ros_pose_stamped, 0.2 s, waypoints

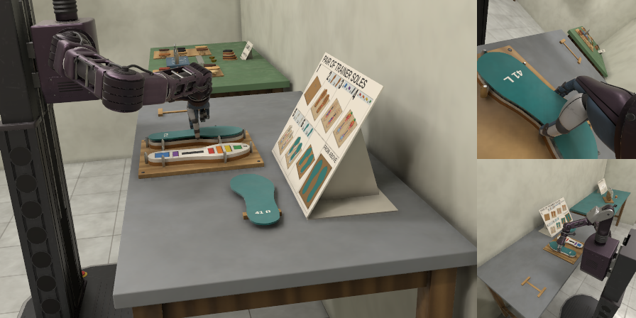R 386 -136 44, 3 0 -100, -4 100 0, 65, tips 13 2 105, 20 80 107, 5 80 105, -8 35 47, -18 35 43. Base. Camera 342 -1641 502, 10 93 -34, 99 -13 -5
pose: {position: {x: 0.3858, y: -0.1360, z: 0.0445}, orientation: {x: -0.021, y: 1.000, z: 0.001, w: 0.014}}
gripper: {position: 0.0648}
thumb: {thumb_x: 0.0127, thumb_y: 0.0022, thumb_z: 0.1049}
index: {index_x: 0.0196, index_y: 0.0795, index_z: 0.1067}
middle: {middle_x: 0.0053, middle_y: 0.0798, middle_z: 0.1051}
ring: {ring_x: -0.0082, ring_y: 0.0352, ring_z: 0.0472}
little: {little_x: -0.0182, little_y: 0.0350, little_z: 0.0428}
base: {forward: 0.0000, left: 0.0000, turn_left: 0.000}

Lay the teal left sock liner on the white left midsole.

pose: {position: {x: 0.3852, y: -0.1360, z: 0.0402}, orientation: {x: -0.021, y: 1.000, z: 0.001, w: 0.014}}
gripper: {position: 0.0497}
thumb: {thumb_x: 0.0128, thumb_y: 0.0130, thumb_z: 0.1054}
index: {index_x: 0.0195, index_y: 0.0789, index_z: 0.1065}
middle: {middle_x: 0.0053, middle_y: 0.0701, middle_z: 0.1044}
ring: {ring_x: -0.0082, ring_y: 0.0349, ring_z: 0.0475}
little: {little_x: -0.0179, little_y: 0.0346, little_z: 0.0431}
